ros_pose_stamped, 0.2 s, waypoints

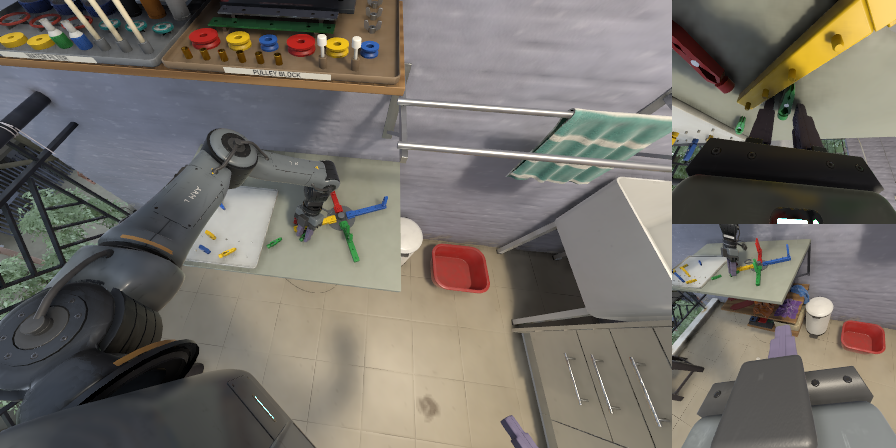R 310 -327 229, 49 76 -43, 84 -55 0, 0. L 403 359 19, -47 -1 -88, 2 -100 0, 28. Base. Camera 209 40 807, 35 29 -89, 63 -77 0
right_pose: {position: {x: 0.3096, y: -0.3267, z: 0.2288}, orientation: {x: -0.744, y: -0.402, z: -0.469, w: 0.255}}
right_gripper: {position: 0.0000}
left_pose: {position: {x: 0.4035, y: 0.3594, z: 0.0185}, orientation: {x: 0.970, y: 0.010, z: -0.243, w: 0.002}}
left_gripper: {position: 0.0284}
base: {forward: 0.0000, left: 0.0000, turn_left: 0.000}

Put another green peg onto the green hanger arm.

right_pose: {position: {x: 0.3094, y: -0.3270, z: 0.2290}, orientation: {x: -0.744, y: -0.402, z: -0.469, w: 0.255}}
left_pose: {position: {x: 0.4035, y: 0.3595, z: 0.0187}, orientation: {x: 0.970, y: 0.010, z: -0.243, w: 0.002}}
left_gripper: {position: 0.0004}
base: {forward: 0.0001, left: -0.0001, turn_left: 0.000}
